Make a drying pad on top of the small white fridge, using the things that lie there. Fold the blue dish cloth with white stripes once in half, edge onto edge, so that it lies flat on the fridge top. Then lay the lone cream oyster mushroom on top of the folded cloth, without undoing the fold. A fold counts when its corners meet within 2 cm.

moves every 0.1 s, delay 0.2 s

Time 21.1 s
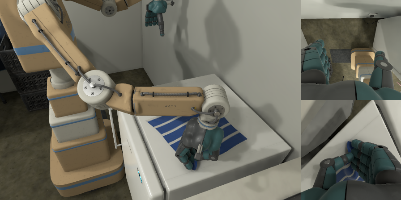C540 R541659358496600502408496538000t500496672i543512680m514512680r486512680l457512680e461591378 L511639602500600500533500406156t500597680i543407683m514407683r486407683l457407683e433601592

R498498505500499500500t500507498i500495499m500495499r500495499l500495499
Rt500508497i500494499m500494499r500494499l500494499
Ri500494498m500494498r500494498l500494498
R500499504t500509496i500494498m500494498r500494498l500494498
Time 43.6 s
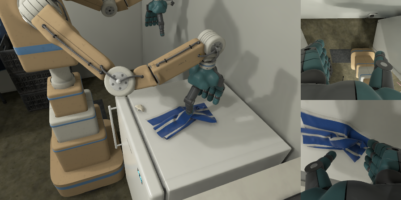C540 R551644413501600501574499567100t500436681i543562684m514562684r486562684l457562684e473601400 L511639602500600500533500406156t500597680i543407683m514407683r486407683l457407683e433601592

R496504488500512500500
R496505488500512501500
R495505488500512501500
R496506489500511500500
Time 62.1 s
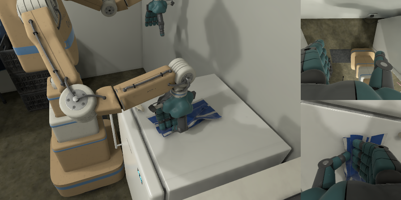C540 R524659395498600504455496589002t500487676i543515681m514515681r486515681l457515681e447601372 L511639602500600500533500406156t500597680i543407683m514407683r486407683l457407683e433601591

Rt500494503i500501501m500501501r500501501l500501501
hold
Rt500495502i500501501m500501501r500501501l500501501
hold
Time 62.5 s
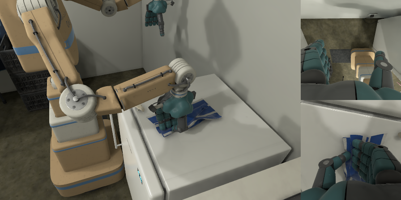C540 R524658395498600504455495589004t500486678i543515682m514515682r486515682l457515682e447601372 L511639602500600500533500406156t500597680i543407683m514407683r486407683l457407683e433601592

Rt500496502i500501501m500501501r500501501l500501501
R500503504t500495502i500503501m500503501r500503501l500503501
R499503505t500494502i500504501m500504501r500504501l500504501
R499503506t500489502i500509501m500509501r500509501l500509501
R499504506t500494501i500504500m500504500r500503500l500503500
R499504506t500488501i500508500m500508500r500507500l500507500
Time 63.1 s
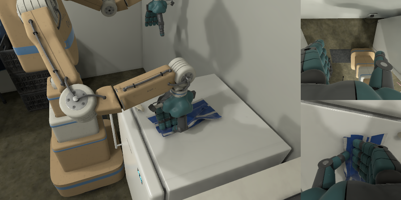C540 R524658396498600504455496589009t500482679i543517683m514517683r486517683l457517683e447601372 L511639602500600500533500406156t500597680i543407683m514407683r486407683l457407683e433601592

R498504505500500500500t500491502i500504500m500502500r500502500l500502500
R498504505t500485501i500510500m500507500r500507500l500507500
R499504505t500488502i500506500m500503500r500502500l500502500
R499504505t500482501i500512500m500507500r500507500l500507500
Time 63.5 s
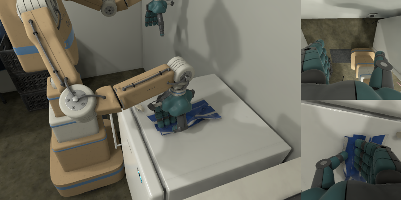C540 R523658397499600504455496589022t500476679i543524683m514524683r486524683l457524683e447601373 L511639602500600500533500406156t500597680i543407683m514407683r486407683l457407683e433601591

R499504505t500486501i500509500m500503500r500503500l500503500
R498504505500500501500t500482501i500514500m500507500r500507500l500507500
R498504505t500486501i500508500m500503500r500503500l500503500
R498504505500501501500t500484500i500507500m500506500r500506500l500506500
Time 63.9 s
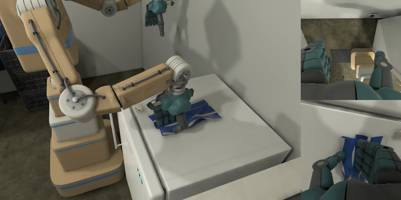C540 R523658398499600503455497589040t500465680i543531683m514531683r486531683l457531683e446602373 L511639602500600500533500406156t500597680i543407683m514407683r486407683l457407683e433601591

R499504505t500487500m500504500r500504500l500504500
R499504505t500487500i500505500m500505500r500505500l500505500
R499504505t500488500i500506500m500506500r500506500l500506500
R498504505i500507500l500507500
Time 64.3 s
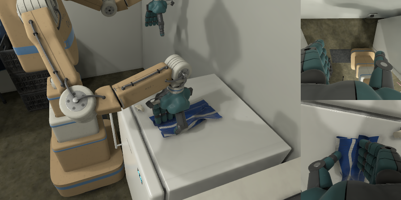C540 R522658399500600502456498590058t500453680i543537683m514537683r486537683l457537683e446602373 L511639602500600500533500406156t500597680i543407683m514407683r486407683l457407683e433601591

R498504505500500501500t500491500i500509500m500506500r500506500l500506500
R498504505t500494501i500508500
R499504505t500494501i500510500m500505500r500505500l500505500
R499504505t500496501i500509500
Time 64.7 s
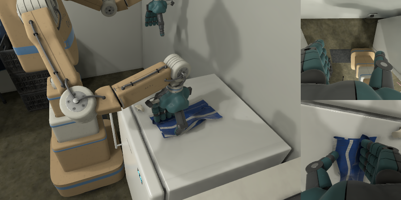C540 R522658400500600502456498590073t500445680i543543683m514543683r486543683l457543683e446603374 L511639602500600500533500406156t500597680i543407683m514407683r486407683l457407683e433601591

R498504506t500496500i500511499m500505500r500505500l500505500
R498504506t500497500i500510499
R498504506t500496500i500512499m500504500r500504500l500504500
R498504506t500498500i500506500
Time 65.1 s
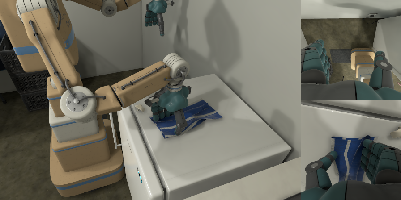C540 R521658401500600501456499590083t500440680i543549683m514549683r486549683l457549683e446604374 L511639602500600500533500406156t500597680i543407683m514407683r486407683l457407683e433601591

R498504506501500501500t500497500m500504500r500504500l500504500
R498504506t500499500i500503500
R498504506t500498500i500504500m500504500r500504500l500504500
R498504506t500500501
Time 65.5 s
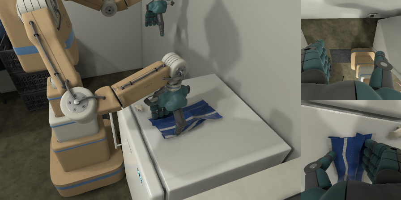C540 R521658403500600501456499590092t500436680i543554683m514554683r486554683l457554683e446605374 L511639602500600500533500406156t500597680i543407683m514407683r486407683l457407683e433601591

R498504506t500499501i500504500m500504500r500504500l500504500
R498504506i500504500m500504500r500504500l500504500
R498504506t500501501
Rt500502501
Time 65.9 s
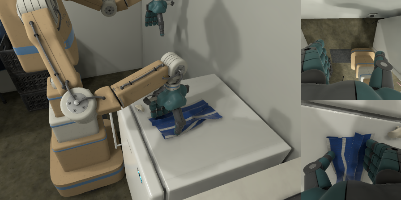C540 R520659404500600501456499590100t500433680i543558683m514558683r486558683l457558683e446605375 L511639602500600500533500406156t500597680i543407683m514407683r486407683l457407683e433601591

R499503504t500504501
R500496504500500501500i500498500m500498500r500498500l500498500
R500487504t500508500i500496500m500496500r500496500l500496500
R500480503t500510500i500495500m500495500r500495500l500495500
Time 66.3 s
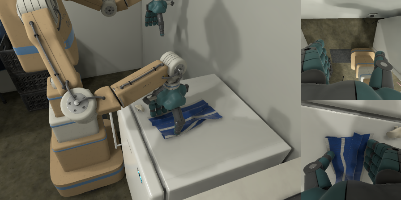C540 R520658404500600501456499590104t500431680i543561683m514561683r486561683l457561683e446606375 L511639602500600500533500406156t500597680i543407683m514407683r486407683l457407683e433601591

R500477503t500501499i500502500m500502500r500502500l500502500
R500479503499499500500
R500482503t500497500
R500490503
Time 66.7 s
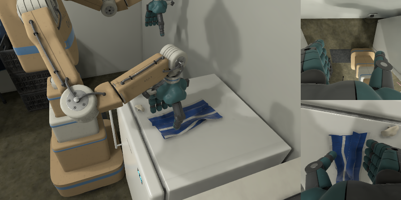C540 R519650404500600501456500590093t500439680i543557683m514557683r486557683l457557683e447600373 L511639602500600500533500406156t500597680i543407683m514407683r486407683l457407683e433601592

hold
hold
R501502503
Rt500503500i500497500m500497500r500497500l500497500
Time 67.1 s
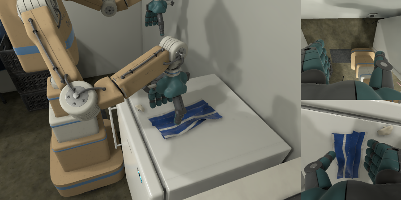C540 R519645405501600500455501589099t500436680i543561683m514561683r486561683l457561683e449597371 L511639602500600500533500406156t500597680i543407683m514407683r486407683l457407683e433601592

R501502502t500509500i500491500m500491500r500491500l500491500
R501502501t500512500i500487500m500487500r500487500l500487500
R501502500500500501500t500512500i500488500m500488500r500488500l500488500
R501502500t500512500i500488500m500488500r500488500l500488500
R501502500t500512500i500488500m500488500r500488500l500488500
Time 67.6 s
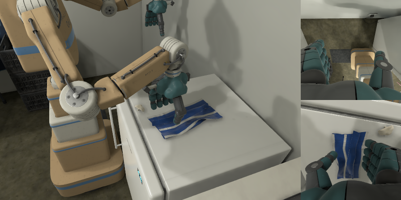C540 R519645404501600500455501589083t500443680i543551683m514551683r486551683l457551683e449597371 L511639602500600500533500406156t500597680i543407683m514407683r486407683l457407683e433601592

R501502500t500512500i500488500m500488500r500488500l500488500
R501502500t500512500i500488500m500488500r500488500l500488500
R501503500t500512500i500488500m500488500r500488500l500488500
R501503500t500512500i500488500m500488500r500488500l500488500
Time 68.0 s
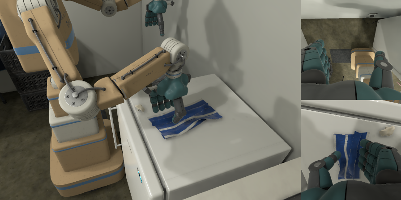C540 R520645403500600500455500589057t500455681i543537683m514537683r486537683l457537683e448596371 L511639602500600500533500406156t500597680i543407683m514407683r486407683l457407683e433601592

R501502500501499501500t500512500i500488500m500488500r500488500l500488500
R501502500t500513500i500494500m500494500r500494500l500494500
R501502499t500512500i500495500m500495500r500495500l500495500
R502502499t500503499i500499500m500499500r500499500l500499500
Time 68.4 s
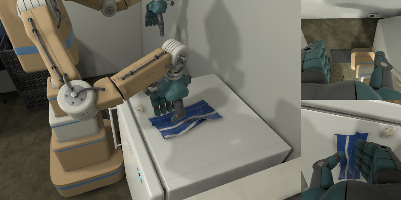C540 R520646401500600501455499589030t500467681i543523683m514523683r486523683l457523683e448595370 L511639602500600500533500406156t500597680i543407683m514407683r486407683l457407683e433601592

R502502499t500509497i500494499m500494499r500494499l500494499
R501502500t500504500i500498500m500498500r500498500l500498500
R501502499t500509497i500497499m500497499r500497499l500497499
R501502499t500499501i500500501m500500501r500500501l500500501
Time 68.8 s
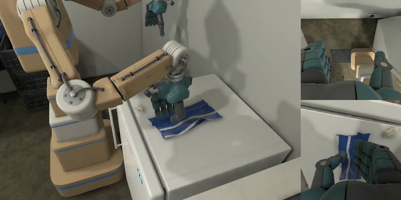C540 R521646399500600501455499589017t500476679i543519683m514519683r486519683l457519683e448594369 L511639602500600500533500406156t500597680i543407683m514407683r486407683l457407683e433601592

R501502499t500502500i500499500m500499500r500499500l500499500
R502502499501500501500t500508497i500496499m500496499r500496499l500496499
R502502499t500499501i500501500m500501500r500501500l500501500
R501502499500499500500
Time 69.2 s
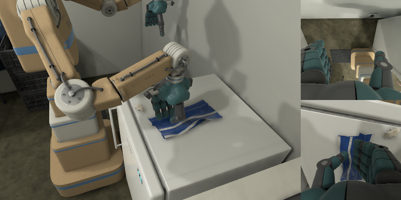C540 R521647398500600501455499589013t500479679i543518683m514518683r486518683l457518683e447594368 L511639602500600500533500406156t500597680i543407683m514407683r486407683l457407683e433601592

R501502499500499500500
R501502499
R501504499
R501513501
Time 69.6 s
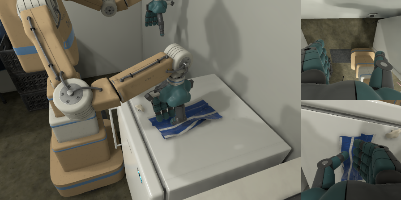C540 R521647396499600502454498589013t500479680i543518683m514518683r486518683l457518683e447592368 L511639602500600500533500406156t500597680i543407683m514407683r486407683l457407683e433601592

R501523502
R500524503
R500520503
R500514503
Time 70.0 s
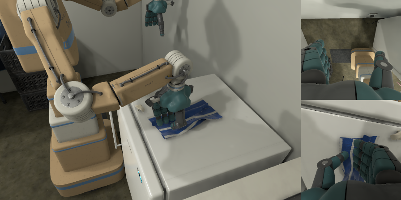C540 R521654395499600502454498589014t500479680i543519683m514519683r486519683l457519683e446596369 L511639602500600500533500406156t500597680i543407683m514407683r486407683l457407683e433601592

R500510503
hold
hold
hold
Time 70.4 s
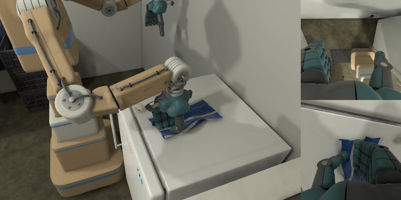C540 R521658395499600502454498589014t500479680i543519683m514519683r486519683l457519683e445600371 L511639602500600500533500406156t500597680i543407683m514407683r486407683l457407683e433601592

hold
R500504504t500496501i500503500m500503500r500503500l500503500
R499505505t500494501i500504500
R499505506t500492501i500506500m500505500r500505500l500505500
R499504507t500492501m500503500r500503500l500503500
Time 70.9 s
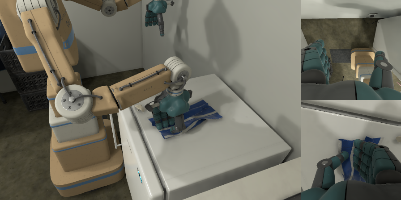C540 R521658395500600501454499589016t500478680i543520683m514520683r486520683l457520683e445600371 L511639602500600500533500406156t500597680i543407683m514407683r486407683l457407683e433601591

R499504507t500489501i500508500m500505500r500505500l500505500
R498504506m500503500r500503500l500503500
R498504506t500488501i500509500m500505500r500505500l500505500
R499504505t500489501i500508500
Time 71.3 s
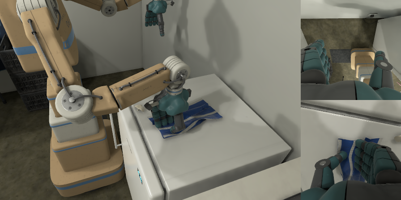C540 R521658397500600501454499589027t500472680i543525683m514525683r486525683l457525683e445601371 L511639602500600500533500406156t500597680i543407683m514407683r486407683l457407683e433601591

R499504505t500487501i500511500m500504500r500504500l500504500
R498505505t500488501i500510500m500503500r500503500l500503500
R498505505t500488500i500507500m500504500r500504500l500504500
R498505505t500488500i500507500m500504500r500504500l500504500
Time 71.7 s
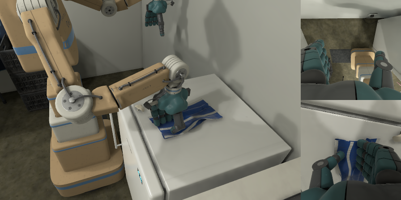C540 R520658398500600501454499589041t500464680i543531683m514531683r486531683l457531683e445601371 L511639602500600500533500406156t500597680i543407683m514407683r486407683l457407683e433601591

R498504505t500489500i500508500m500503500r500503500l500503500
R498504505t500489500i500510500m500505500r500505500l500505500
R499504505t500491501i500509500
R499504506t500491501i500511500m500504500r500504500l500504500
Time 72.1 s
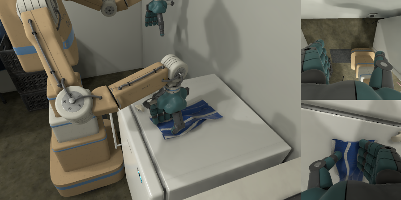C540 R519658399500600501454499589055t500456680i543536683m514536683r486536683l457536683e444602371 L511639602500600500533500406156t500597680i543407683m514407683r486407683l457407683e433601591

R498504506t500493501i500510500
R498504505t500492501i500512500m500504500r500504500l500504500
R499504505t500494500i500507500
R499504505t500493500i500509500m500504500r500504500l500504500
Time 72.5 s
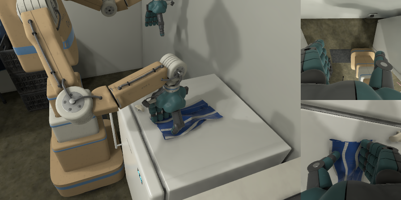C540 R519658400500600501454499589066t500450680i543542683m514542683r486542683l457542683e444602372 L511639602500600500533500406156t500597680i543407683m514407683r486407683l457407683e433601591

R499504506t500495500i500504500
R498504506t500494500i500505500m500504500r500505500l500504500
R498504506m500504500r500505500
R498504506t500493500i500507500m500507500r500508500l500505500
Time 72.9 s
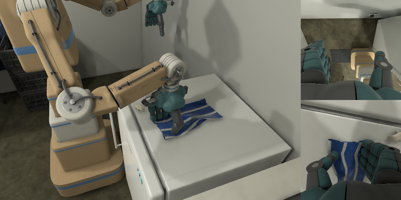C540 R518658401500600501454499589074t500446680i543545683m514545683r486545683l457545683e444603372 L511639602500600500533500406156t500597680i543407683m514407683r486407683l457407683e433601591

R498504506i500507501m500507501r500508501l500505501
R498504506t500494501i500507501r500509501l500506501
R498504506i500504500m500505500r500508500l500505500
R498505506t500494501i500505500m500506500r500505500l500506500
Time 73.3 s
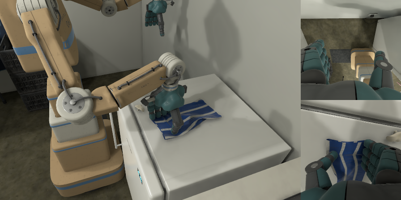C540 R518658403500600501454499589084t500441680i543551684m514551684r486551684l457551684e444604373 L511639602500600500533500406156t500597680i543407683m514407683r486407683l457407683e433601591

R498505506i500505500
R498505506t500494500i500505500m500504500r500504500l500504500
R498505506r500502500
R498505506t500494500i500506500m500504500r500504500l500504500
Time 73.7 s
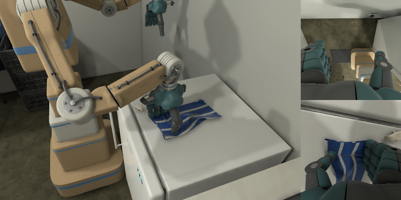C540 R517658404500600501454500589095t500437681i543557684m514557684r486557684l457557684e444605373 L511639602500600500533500406156t500597680i543407683m514407683r486407683l457407683e433601591

R498505505t500495500i500503500
R498505505
Rt500498500i500500499m500500499r500500499l500500499
R500503503t500507500i500497500m500497500r500497500l500497500
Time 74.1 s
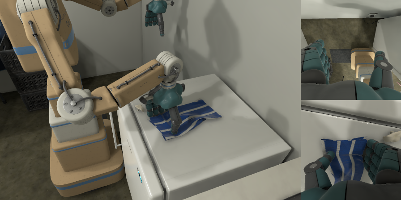C540 R516659405501600500454500589103t500432681i543561684m514561684r486561684l457561684e443605374 L511639602500600500533500406156t500597680i543407683m514407683r486407683l457407683e433601591

R500496503t500516500i500494500m500494500r500494500l500494500
R499487503t500504500i500498500m500498500r500498500l500498500
R500480503500500501500t500506500i500494500m500494500r500494500l500494500
R500477504499500500500t500508500i500490500m500490500r500490500l500490500
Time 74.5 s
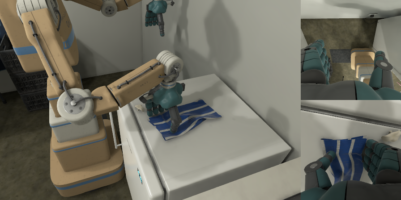C540 R516657405500600501454499589094t500438681i543557684m514557684r486557684l457557684e444605373 L511639602500600500533500406156t500597680i543407683m514407683r486407683l457407683e433601591

R500478504t500512500i500488500m500488500r500488500l500488500
R501482503499499500500t500512500i500488500m500488500r500488500l500488500
R501491503t500512500i500488500m500488500r500488500l500488500
R500499504500500501500t500512500i500488500m500488500r500488500l500488500
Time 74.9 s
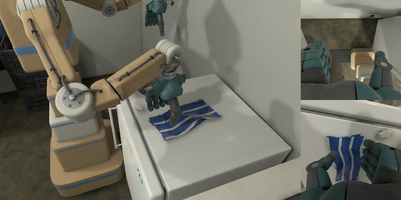C540 R516647405501600500454500589076t500446681i543547684m514547684r486547684l457547684e446598370 L511639602500600500533500406156t500597680i543407683m514407683r486407683l457407683e433601592

Rt500512500i500488500m500488500r500488500l500488500
Rt500512500i500488500m500488500r500488500l500488500
Rt500512500i500488500m500488500r500488500l500488500
Rt500513500i500488500m500488500r500488500l500488500
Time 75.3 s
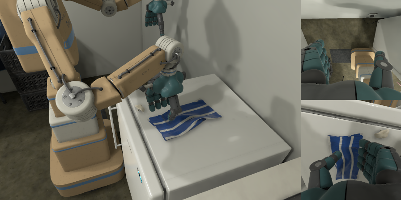C540 R516645406501600500454500589050t500458681i543533684m514533684r486533684l457533684e447596370 L511639602500600500533500406156t500597680i543407683m514407683r486407683l457407683e433601592

Rt500513500i500494500m500494500r500494500l500494500
Rt500513500i500495500m500495500r500495500l500495500
Rt500507498i500496499m500496499r500496499l500496499
Rt500513495i500492498m500492498r500492498l500492498
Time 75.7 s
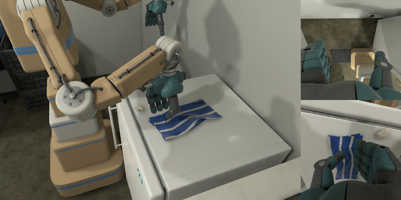C540 R516645405500600500454500589025t500471681i543521684m514521684r486521684l457521684e447596370 L511639602500600500533500406156t500597680i543407683m514407683r486407683l457407683e433601592

R502502503t500502499i500499500m500499500r500499500l500499500
R510502506t500504499i500499500m500499500r500499500l500499500
R520502510t500498502i500503501m500503501r500503501l500503501
R527503514
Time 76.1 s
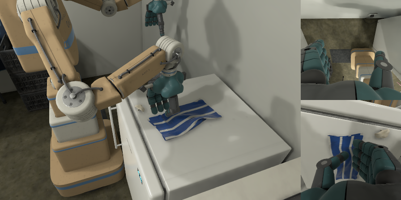C540 R517645405500600500454500589012t500479679i543517683m514517683r486517683l457517683e447596370 L511639602500600500533500406156t500597680i543407683m514407683r486407683l457407683e433601592

R530503515
R533503515
R534504516
R535504516
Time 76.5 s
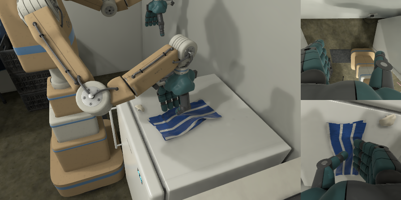C540 R529646410500600500454499589016t500478680i543519683m514519683r486519683l457519683e456603381 L511639602500600500533500406156t500597680i543407683m514407683r486407683l457407683e433601592

R536503516
R536503516
R534504515500500499500
R522513510
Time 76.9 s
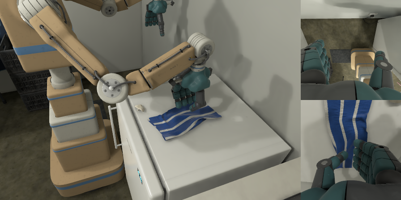C540 R544647416499600501454499589016t500477680i543519683m514519683r486519683l457519683e468606397 L511639602500600500533500406156t500597680i543407683m514407683r486407683l457407683e433601592

R508522505
R500525501
R499521501
R500515502
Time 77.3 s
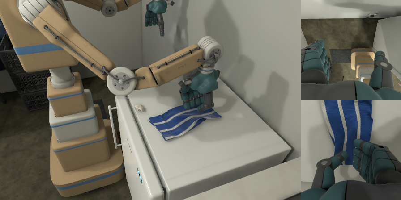C540 R552653419499600501454499589016t500477680i543519683m514519683r486519683l457519683e474605407 L511640602500600500533500406156t500597680i543407683m514407683r486407683l457407683e433601591

R500510502
R500506502
hold
hold
